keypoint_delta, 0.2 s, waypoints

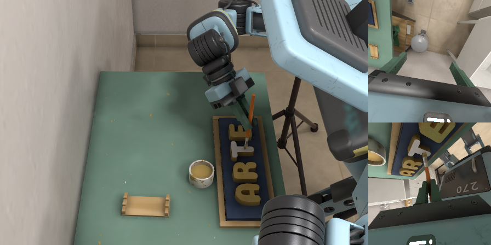R 174 887 823, 51 69 -51, 70 0 71, 9. L 124 686 275, 0 100 0, 2 0 -100, 110. Base. Camera 1016, 1 73 68, 100 -2 0

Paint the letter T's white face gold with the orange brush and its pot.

R501501502506500507494500494 L500500500 B500500500
